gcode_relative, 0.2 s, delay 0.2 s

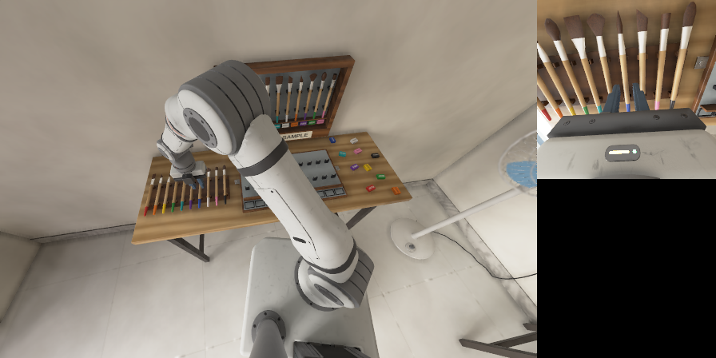R 352 468 40, -1 0 -100, 24 -97 0, 22. Base. Camera -6 156 655, 55 4 -83, 8 -100 0

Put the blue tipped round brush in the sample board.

G91 G1 X0.5 Y-0.3 Z-8.0
